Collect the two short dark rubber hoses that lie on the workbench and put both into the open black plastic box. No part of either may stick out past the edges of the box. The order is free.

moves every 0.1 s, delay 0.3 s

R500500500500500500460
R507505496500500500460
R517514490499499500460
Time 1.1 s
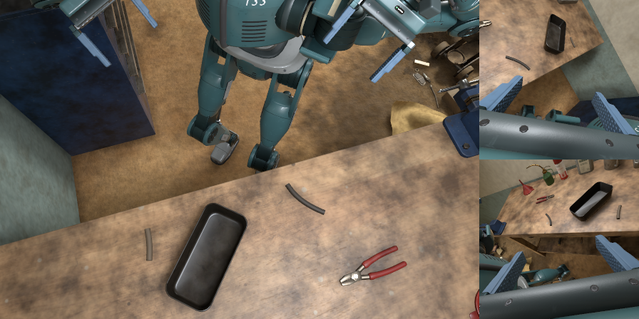C569 R452646371561557445424524440110e382672435 L556644360443568454419463546110e634662408

R528522483499498501460
R534527479498498502460
R538530478497497502500
R539531478497497502500
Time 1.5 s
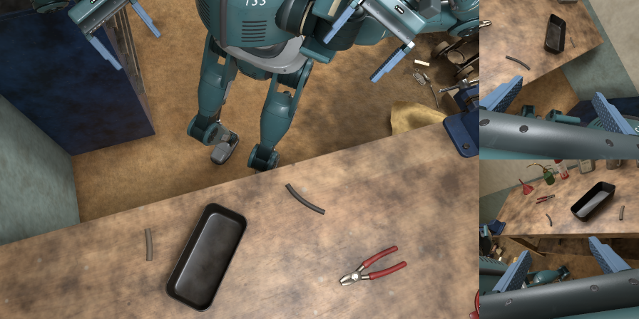C569 R456650368562557445424523439086e383673433 L556644360443568454419463546110e634662408

R539531477497497502500
R539531476497497502500
R539531477498497502500
R539531477498497502500
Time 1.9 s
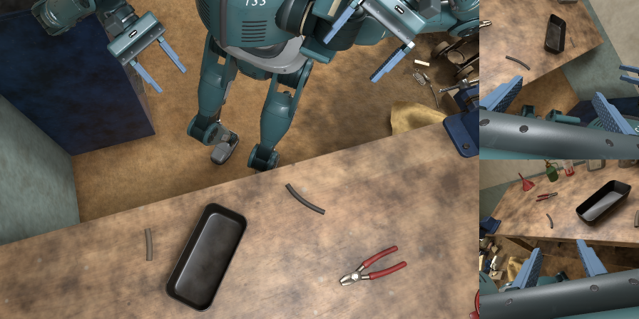C569 R472662359562557446426519435051e388679421 L556644360443568454419463546110e634662408

R539532477497497502500
R539532476497497502500
R538531477497497502500
R538531477497497501500
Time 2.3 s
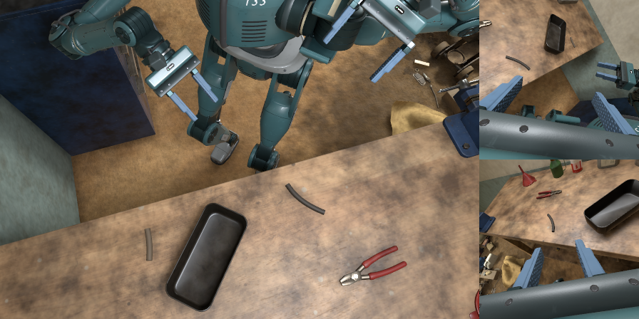C569 R489675350563557447429515431051e397686408 L556644360443568454419463546110e634662408

R539532477497497501500
R539532476497497502500
R539532476497497502500
R538532477497498502500
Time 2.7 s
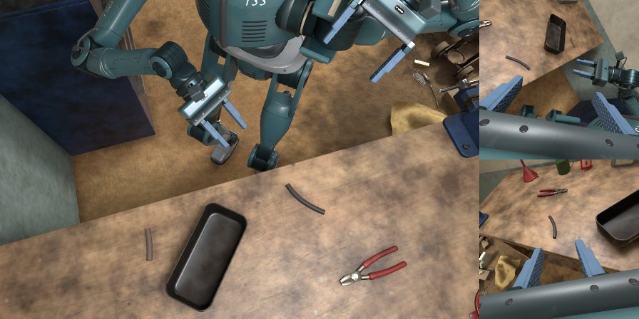C569 R505688340564556448432510427051e409693399 L556644360443568454419463546110e634662408

R538531477497498502500
R538531477498497502500
R537531477498497502500
R535529478498498502500
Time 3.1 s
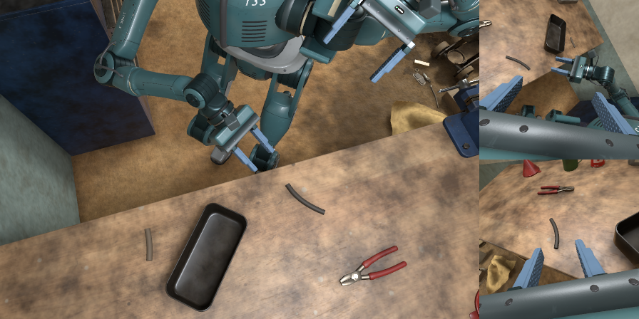C569 R522701331565556448435505424051e423699393 L556644360443568454419463546110e634662408

R529525482498498501500
R523520486
R514513490
hold
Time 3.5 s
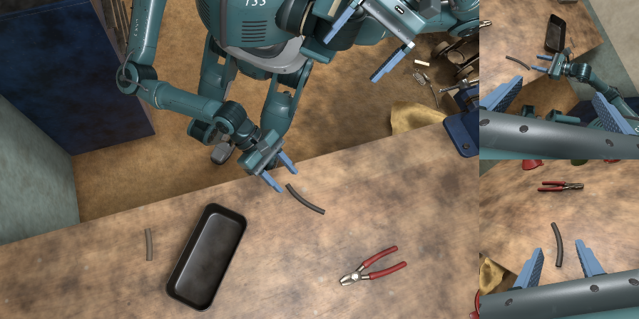C569 R537713322566556449438501421051e437701388 L556644360443568454419463546110e634662408

hold
hold
R501502499
R506510496
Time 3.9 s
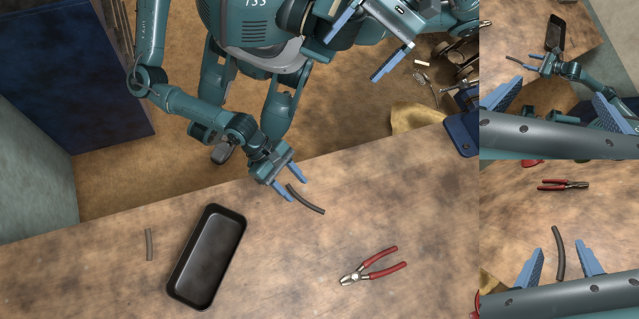C569 R542718318566556449439500421051e444701387 L556644360443568454419463546110e634662408

R512518493
R513521492500499500500
R512520492500499500460
R508516494500500500460
R506511496500500500460
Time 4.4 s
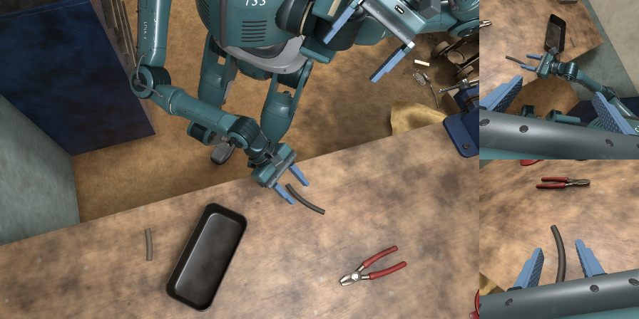C569 R545721317566556449439500421051e447702387 L556644360443568454419463546110e634662408

R502506498499500500463
R501502499
R500500500500500500500
hold
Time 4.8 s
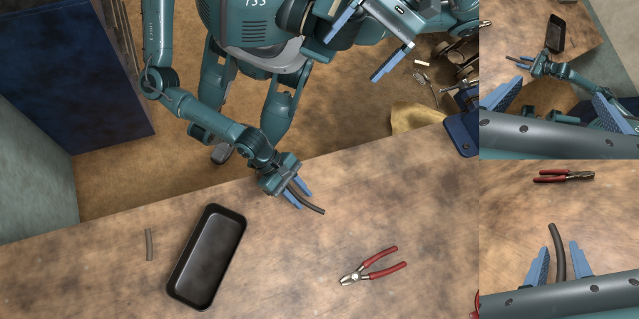C569 R548728314566556450439500420028e452703387 L556644360443568454419463546110e634662408

hold
R500500500
hold
hold
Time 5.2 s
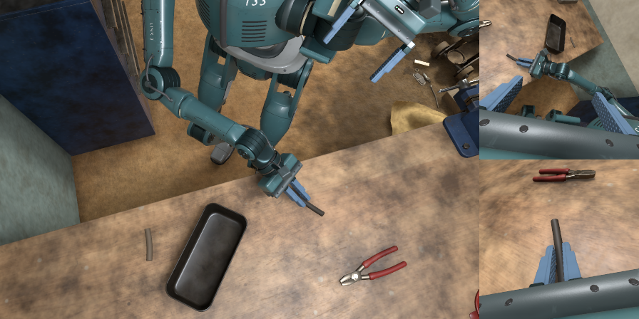C569 R549729314566555450440500420012e452703387 L556644360443568454419463546110e634662408

R494487496500503500500
R486475491500506500500
R479470487500511500500
R474472485500516500500
R471474483500518500500
R469477481500519501500e493492495
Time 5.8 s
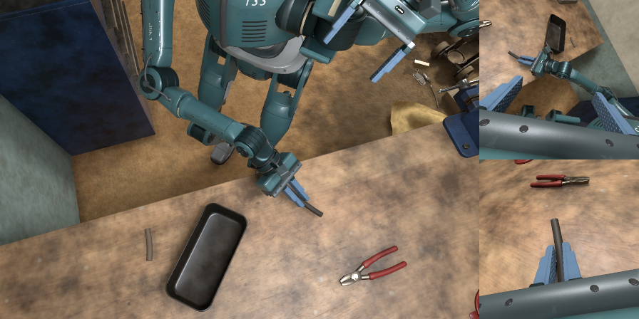C569 R546724312564555447436500423012e451702386 L556644360443568454419463546110e634662408

R468479481500519501500e488482489
R468480481500518501500e486476486
R469483483503517501500e487471484
R469485484506517502500e490466483
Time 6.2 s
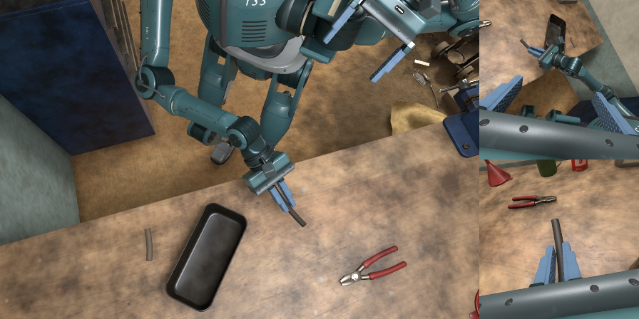C569 R535713305550556433420500440012e448700385 L556644360443568454419463546110e634662408

R470488485509516503500e493461483
R470490485510516503500e496460484
R469492486510516503500e497461487
R469493486509516502500e499469491
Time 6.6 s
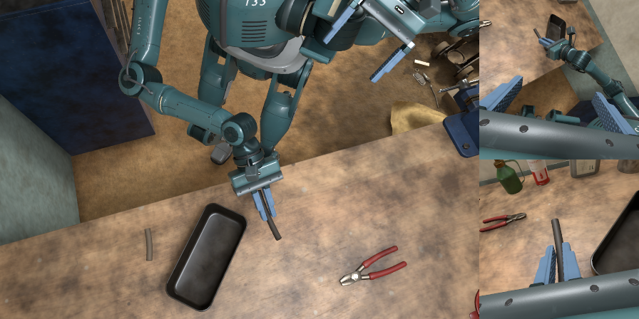C569 R521705298530559425407500463012e443689379 L556644360443568454419463546110e634662408

R468495486509516502500
R469498486510515501500
R471499486509514500500
R472501487508513500500
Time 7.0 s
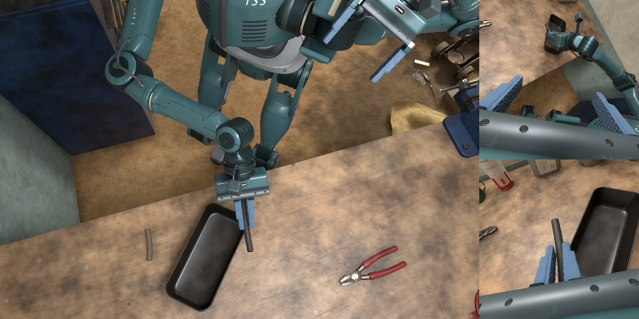C569 R508702292511570430401500485012e441673374 L556644360443568454419463546110e634662408

R475503489507510500500
R480504491505507500500
R488503494
R496501498501501500500
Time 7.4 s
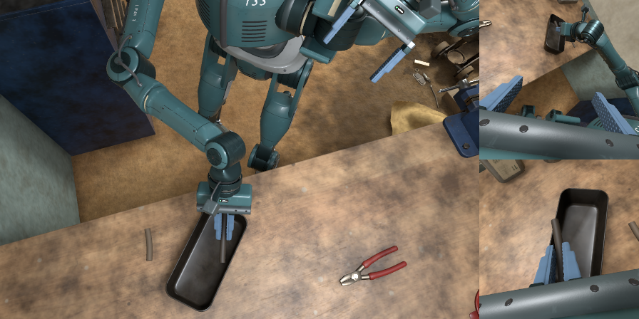C569 R496701286496579439400500506012e445668372 L556644360443568454419463546110e634662408

hold
hold
R500513499
R499527499
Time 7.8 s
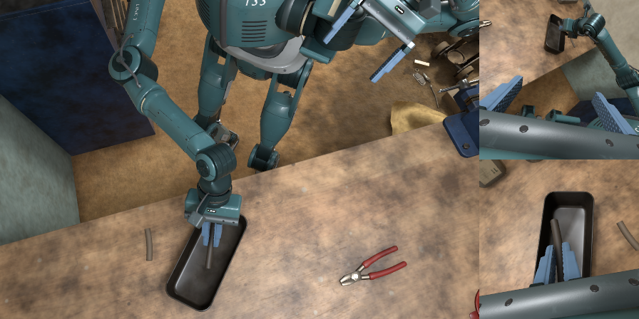C569 R490703283493582443401500513012e446667371 L556644360443568454419463546110e634662408

R499537499
R499537500
R500534500
R500527500
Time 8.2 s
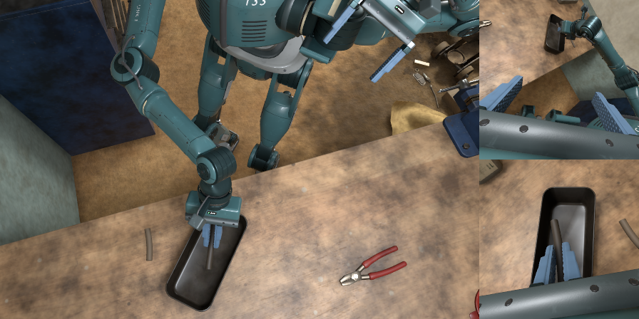C569 R490708283493582443401500513012e446670372 L556644360443568454419463546110e634662408

R500520500
R500515501500500500516
R500508500
R500503500
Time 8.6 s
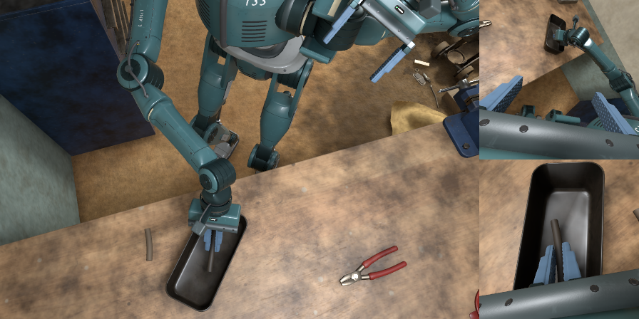C569 R490722283493582443401500513012e448676373 L556644360443568454419463546110e634662408

hold
hold
hold
hold
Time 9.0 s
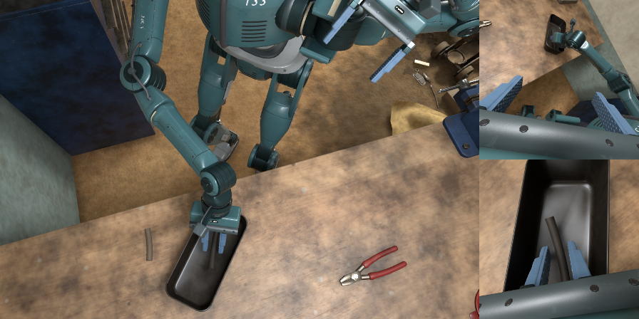C569 R490726283493582443401500513028e448678374 L556644360443568454419463546110e634662408

hold
R497485500497499500500
R492470501494497501500
R481461504490495501500
R471463507486493501522
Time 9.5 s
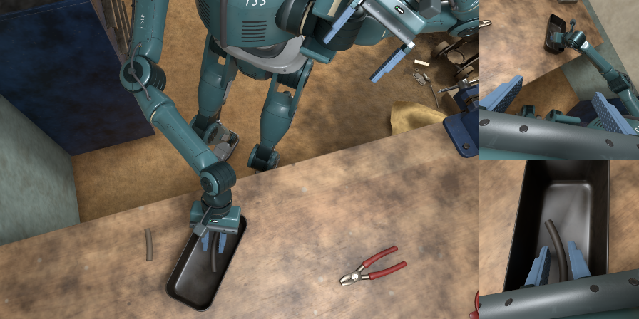C569 R490726283493582443401500513028e448678374 L556644360443568454419463546110e634662408

R461474510484492501500
R455488513484491501500
R452500514485491500500
R452507513488491499500
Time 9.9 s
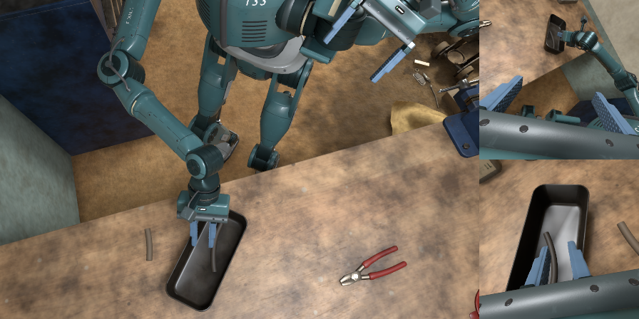C569 R483712284496573432400500506029e433675376 L556644360443568454419463546110e634662408

R456513510493491499500
R460516506497492500500
R467517503499494500500
R475515501500496500500
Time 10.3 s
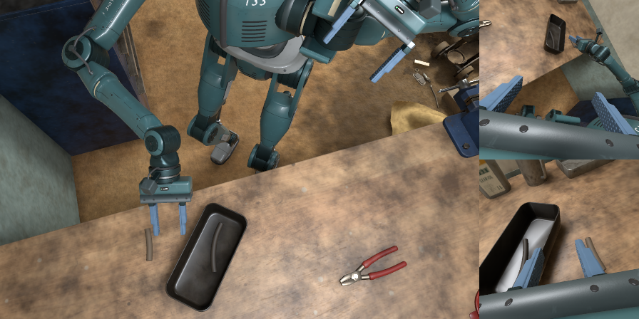C569 R463710290506557418400500493050e410680391 L556644360443568454419463546110e634662408

R487509500
hold
R500500500
hold
